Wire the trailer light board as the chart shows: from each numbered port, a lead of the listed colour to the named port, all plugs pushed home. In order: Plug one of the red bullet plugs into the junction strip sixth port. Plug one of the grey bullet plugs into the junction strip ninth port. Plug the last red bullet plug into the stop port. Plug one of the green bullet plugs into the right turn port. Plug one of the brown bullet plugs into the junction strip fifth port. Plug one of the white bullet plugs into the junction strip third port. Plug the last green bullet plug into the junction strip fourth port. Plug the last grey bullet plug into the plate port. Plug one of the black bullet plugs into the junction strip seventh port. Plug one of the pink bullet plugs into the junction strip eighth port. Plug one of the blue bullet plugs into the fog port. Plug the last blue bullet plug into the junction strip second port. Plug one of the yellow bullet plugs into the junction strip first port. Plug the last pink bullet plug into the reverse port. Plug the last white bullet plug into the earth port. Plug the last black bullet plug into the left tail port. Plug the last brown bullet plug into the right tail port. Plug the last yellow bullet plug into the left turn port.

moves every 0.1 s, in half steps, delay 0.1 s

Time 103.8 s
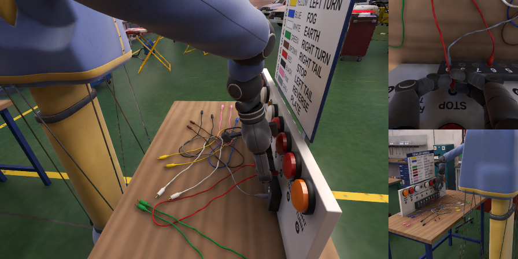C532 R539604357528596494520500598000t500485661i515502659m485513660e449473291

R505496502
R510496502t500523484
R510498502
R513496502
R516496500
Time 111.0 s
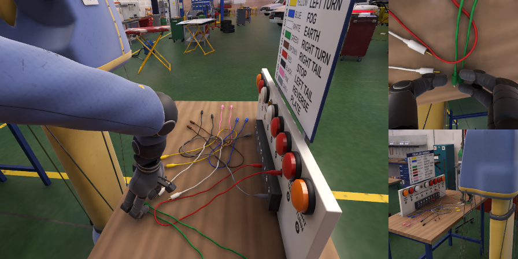C532 R449632360476596514449500414021t500477658i515521660m485521660e415488278

R460498526
R461498525
R463498524i500500501
R471498518
R482496512
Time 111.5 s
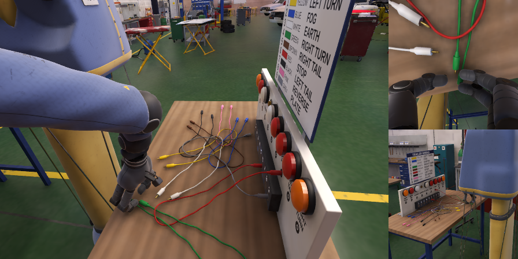C532 R439632365476596514449500414021t500477658i515521660m485521660e411490277

R492494506
R496490502
R497480499
R495468496499500498500
R486464491496500493500
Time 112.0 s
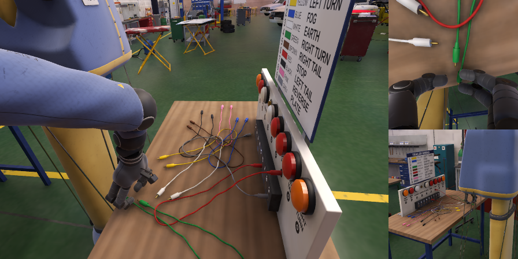C532 R436630366476596514449500414021t500477659i515521661m485521660e409490277

R477466487494500492500
R478478489494500494500
R487490493
hold
R498498501
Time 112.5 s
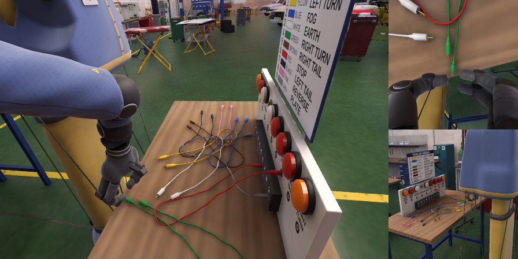C532 R433624363481598511449500414021t500477659i515521661m485521660e399486275

hold
hold
R503502501
R508512498500502500500
R512526493500506500500
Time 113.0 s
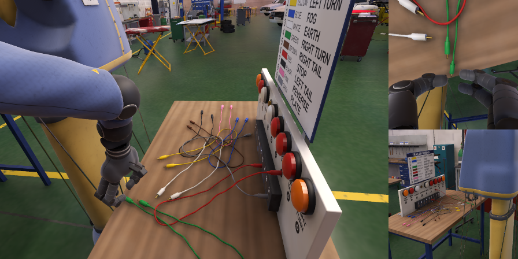C532 R433624363481598511449500414021t500477659i515521661m485521660e399486275

R512536493499508498500
R511538494e507508501
R506532499e513506502
R503520501
R499510503
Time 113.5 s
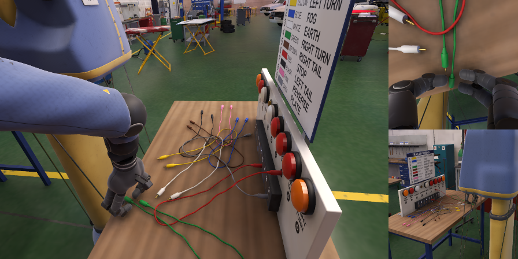C532 R436634361482598512445500416021t500477659i515521661m485521660e404489276

hold
R499504503i500500501
hold
R499502503i500501502
hold
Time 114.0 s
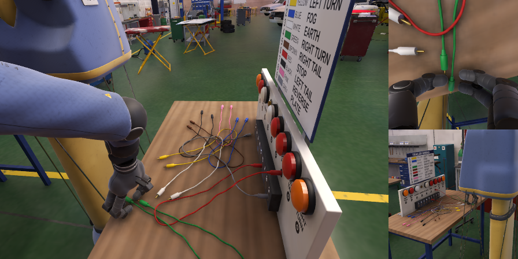C532 R436634361482598511445500416021t500478659i515520659m485521660e404489276

hold
R499500503i500502503
Rt500504500i500498502m500496500
Rt500505500i500497502m500495500
R499500503i500496501m500495500
Rt500504500i500496501m500495500
Ri500496501m500495500
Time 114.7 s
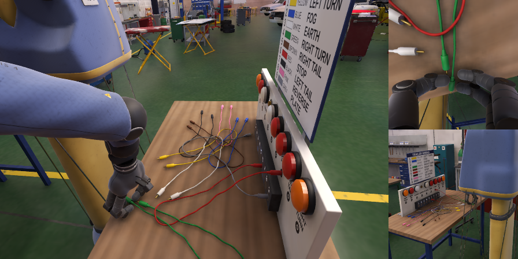C532 R436634361482598511445500416012t500482659i515517659m485516660e404489276

Rt500503500i500497501m500495500
Rt500503500i500497501m500495500
Rt500499500i500497501m500501500
Ri500496502m500501500
Ri500496501
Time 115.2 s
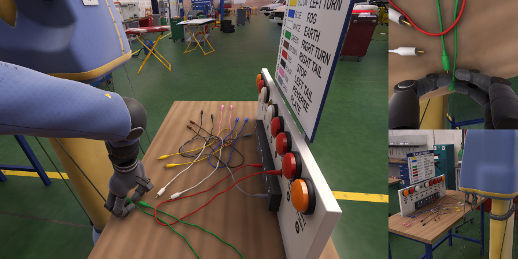C532 R436634361482598511445500416006t500484659i515512659m485513660e404489276

Ri500496501
Ri500496501
Ri500496501
Ri500496501
Ri500496501
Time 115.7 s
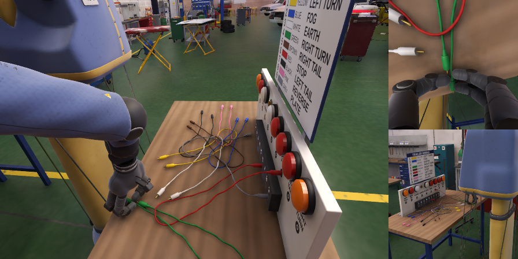C532 R436634361482598511445500416005t500483659i515506659m485514660e404489276

Rt500503499i500500501m500498499
R498498505t500505498i500500499m500496498
R498492505i500500499
R497486504t500505498i500498499
R498478501
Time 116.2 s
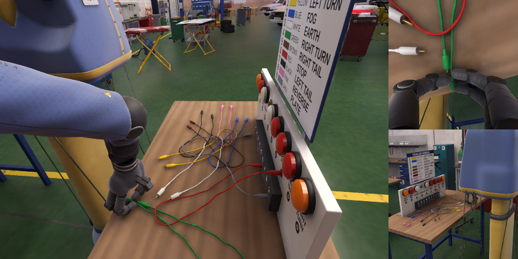C532 R436633361482598511445500416003t500484659i515506660m485513660e403489276

R496472502
R497466504
R499464503
R499470503
R499478503
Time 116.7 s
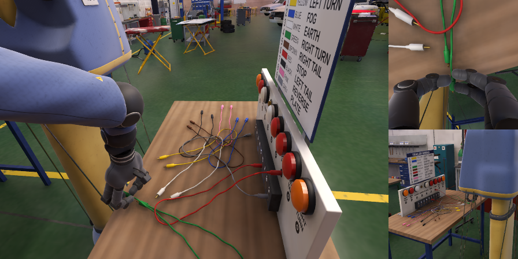C532 R436626361483598511445500416003t500484659i515506660m485513660e400487275

R499488503
R499494503
hold
hold
hold
R509486495
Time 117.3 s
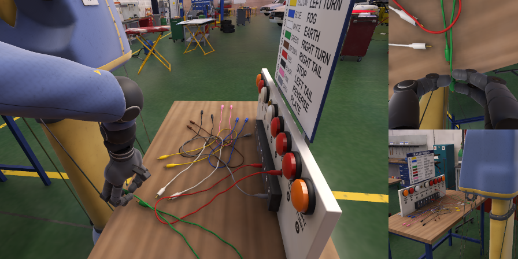C532 R436624361482598512445500416003t500484659i515506660m485513660e399486275

R524474490500504500500
R550466475500518500500
R573464463501536502500
R577466461501554502500e475480495
R570474465500566500500t500505497m500496498e470480495
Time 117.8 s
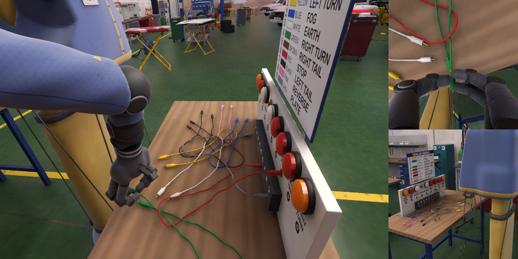C532 R446618356484598514435500424003t500484659i515506660m485513660e397483274

R564478468500570500500i500496498m500495498
R560478468500572500500t500506497
R561480470499572498500t500507496i500495497m500494497
R561482470499572498500t500508495i500495497m500493497
R561482470502572499500i500494497
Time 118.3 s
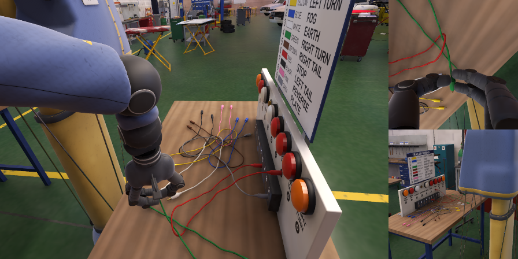C532 R466612346496598522401499485002t500485659i515506660m485513660e389480274

R561482470502572499500
R561482470499572498500
R562482472499572498500
R562484472499572498500e506492499
R563484473499572498500
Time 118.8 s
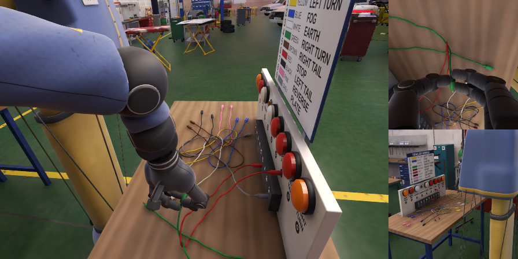C532 R484609337511597520413499549002t500485659i515505660m485513660e389479273

R565484472499572498500
R563486473500574500500
R563486473501572497500
R563486473499572498500
R564488475499572498500e550496505
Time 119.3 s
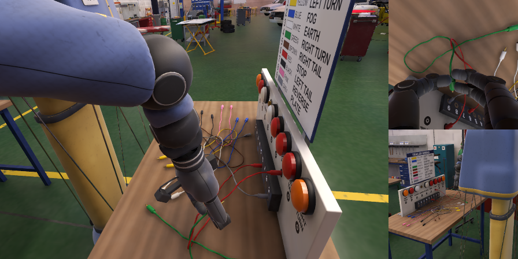C532 R501606329521597509463499593002t500485659i515505660m485513660e397479274

R568488475499572498500e561496508
R575488471499564498500
R577492470500552500500
R567494478500532500500
R547498486498514501500
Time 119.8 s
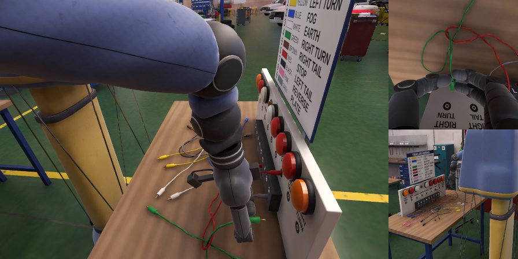C532 R519604321523597497515499599002t500485659i515505660m485513660e411479276

R528498492t500508496i500496498
R512498498t500505497i500497498m500495498
R503498501i500498499m500496499
hold
R499496503499500498500t500505497
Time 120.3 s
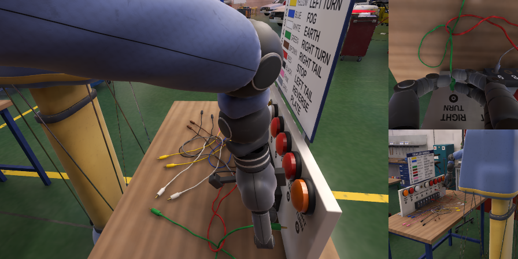C532 R527604318522597495521500598002t500484659i515506660m485513661e417480278

Rm500496498
hold
hold
R505496504500502496500
R511496503498504492500
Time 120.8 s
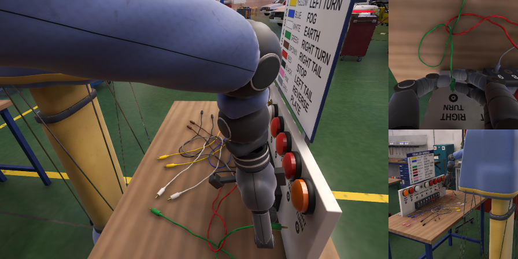C532 R527604318523597495521500598002t500484659i515506660m485513661e417480278

R513494502
R514492501498500496500
R514494501
R510498502
R508500502
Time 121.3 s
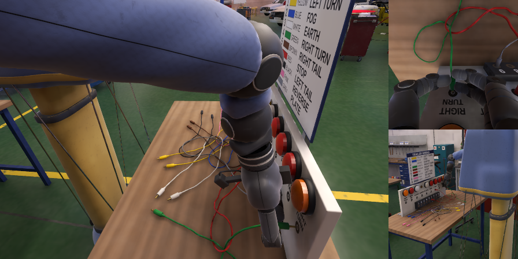C532 R531604318527596494522500597002t500484659i515506660m485513661e418480278

R507500501
R507498501
R507496501
Rt500506497i500496498m500495498
hold
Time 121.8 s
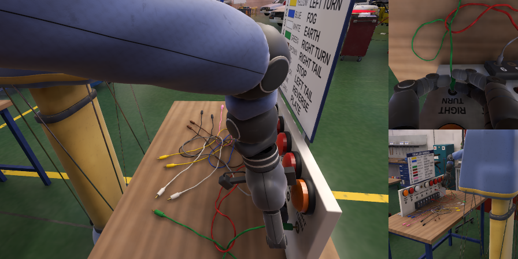C532 R533604318527596494522500597002t500485659i515506660m485513661e420480279

Rt500507496m500494497
Rt500508496i500495498m500493497
Rt500510494i500493496m500491496
R504496503t500516490i500488493m500486493
Rt500521486i500485490m500482490
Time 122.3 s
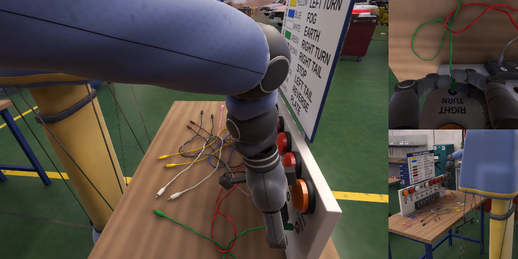C532 R533604318527596494522500597002t500485660i515505660m485513661e420480279

R505496502t500521485i500485490
Rt500522485e508494502
Rm500481490
R504496503
R507496501t500522484i500486490
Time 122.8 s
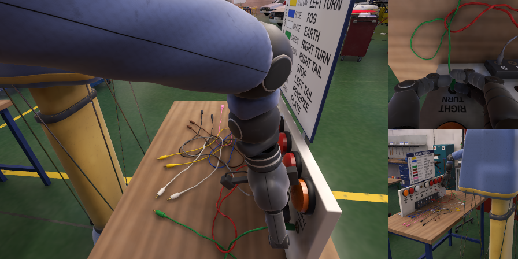C532 R534604318527596494523500597000t500485660i515503659m485513660e421479279

R510496502
R514498501
R516498500
R516498500
R513498500
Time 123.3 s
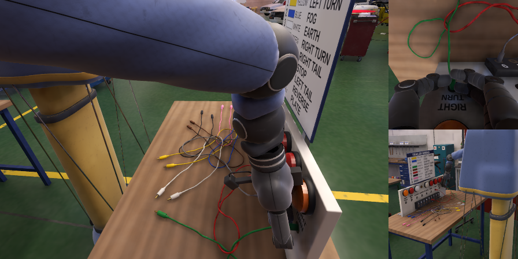C532 R535604318527596494523500597000t500485660i515503659m485513660e422480279

R515496499
Ri500486491
R513498500t500516489i500493494m500488493
R509498500t500503496i500507499m500499497
R507496501t500493500i500515501m500507500
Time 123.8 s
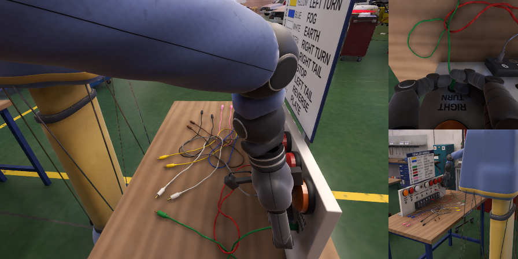C532 R535604318527596493523500597001t500485660i515503659m485513660e423480280

R505496502t500491500i500517501m500509500
R500496504t500491501i500515502
R497492506t500496499i500507501m500508501
R490486507t500500499i500501500
R484482508
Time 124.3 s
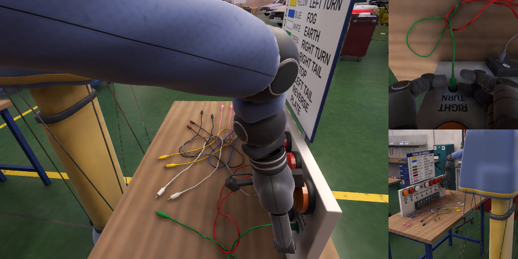C532 R536605317528596494522500598023t500476659i515522660m485521660e422480279

R479478507m500503501
R479478507
R486484503m500498500
R492490502m500497500
R495494503
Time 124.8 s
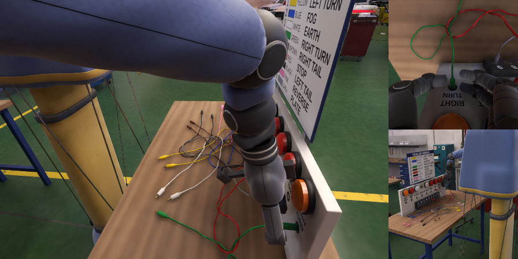C532 R532601318527596494522500597023t500477659i515521660m485524660e418479278

R496494502
hold
hold
R497496504
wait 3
R494496506
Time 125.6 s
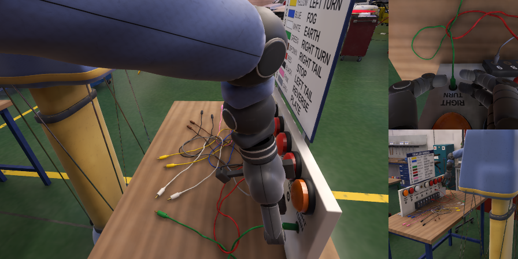C532 R531600318527596494522500597022t500477659i515521660m485522660e418478278

R486494512
R475494534
R464496560500498500500
R456500592500488500500e506504503
R454504613501476502500e513504502
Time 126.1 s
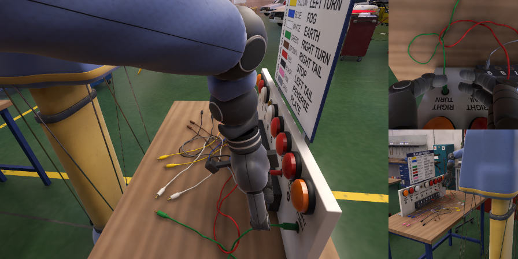C532 R524600330527596494519500598022t500477659i515521660m485522660e417479278

R455506624503458501500e514504506
R457508627504444503500
R459512626504434503500
R461510627504430503500
R463512626505430504500e544514515
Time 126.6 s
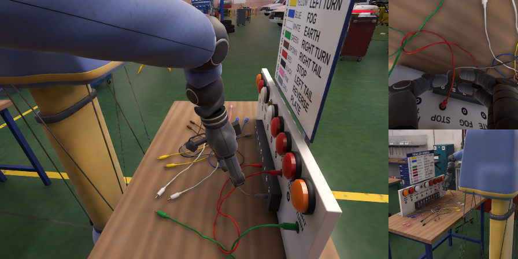C532 R513603363525596509469499595022t500477659i515521660m485522660e424481280

R464512628505430504500e559508521
R466512627505428504500
R467512629502428504500
R467514629502430504500e592516546
R468514631502430504500e603514556
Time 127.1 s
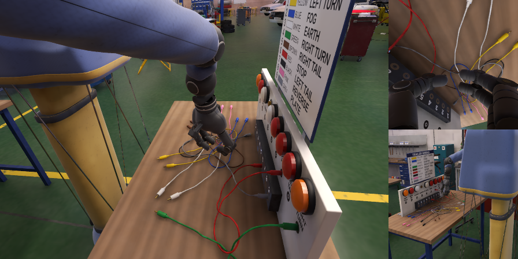C532 R505607393512597522422495562022t500477659i515521660m485522660e441484287

R467514629501430506500e612516569
R467516629500430504500e617520583
R469514625500432504500e612528590
R472514622499436503500e606532597
R473514614497440504500e603528604
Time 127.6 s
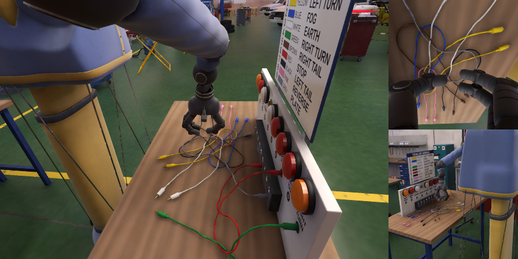C532 R496611427493597524400492503022t500477659i515521660m485522660e472489307

R471516611497442504500e599524613
R473514610499442503500e594514620
R473514607498444501500
R475514606498448501500
R473518612498454501500
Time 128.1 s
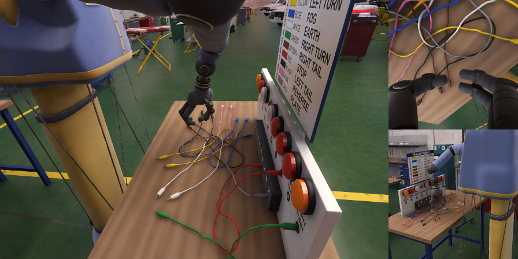C532 R489616455480597514413489452022t500477659i515521660m485522660e499494339

R472522617498462501500
R473524607498476501500
R476524590500488500500e529526596
R484520559
R491514530
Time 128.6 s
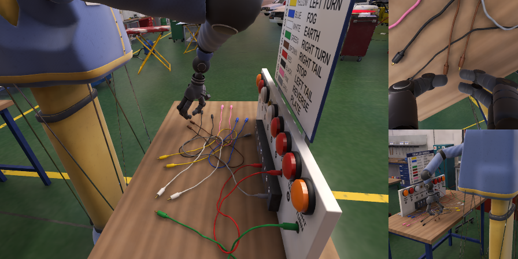C532 R483622482476597508428487432022t500477659i515521660m485522660e513501373

R496506509
hold
hold
hold
hold
hold
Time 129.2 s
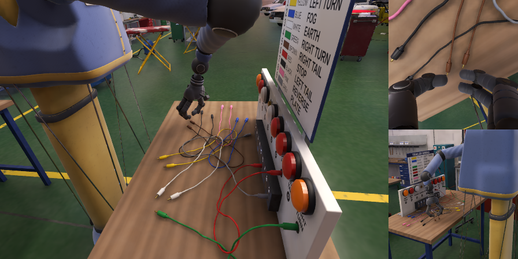C532 R483624483476597508427488432022t500477659i515521660m485522660e514503377

R499500503
hold
hold
hold
R504502498499502498500
R510510493497506499500
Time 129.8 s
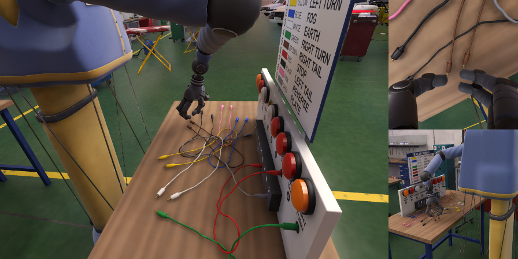C532 R483624484476597508427488432022t500477659i515521660m485522660e514503377

R516524487498514501500
R519536485500520500500
R515540490499514498500
R507536496499506498500
R501524502
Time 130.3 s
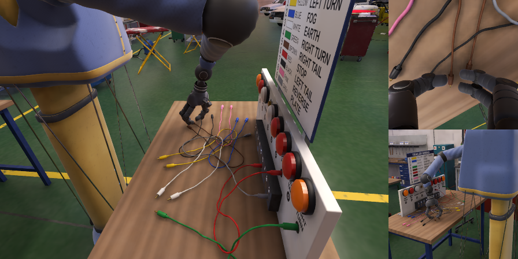C532 R487631480477597510420487441022t500477659i515521660m485522660e511508373

R499512503
hold
R498508501502500499500i500502503
hold
Ri500503503
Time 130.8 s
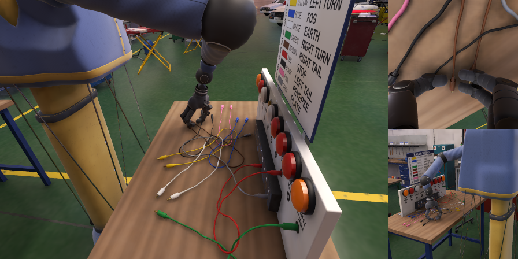C532 R487634480477597509420487441020t500477658i515519658m485522660e511509374

Ri500503503
Ri500503504
Rt500504500i500499503m500495500
R496508500t500505500i500497502
R496508500i500497501m500494500
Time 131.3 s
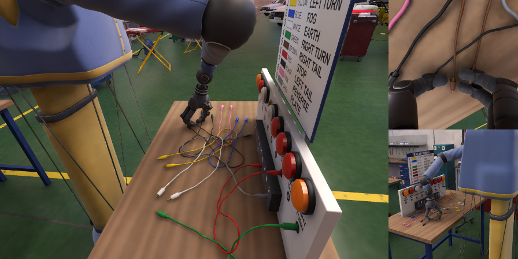C532 R487634480477597509420486442019t500478658i515520659m485521660e511509374

Rt500504500i500497501m500494500
Rt500503500i500497501m500495499
Rt500503500m500494500
Rt500504500i500497502m500495500
Rt500499500m500500499
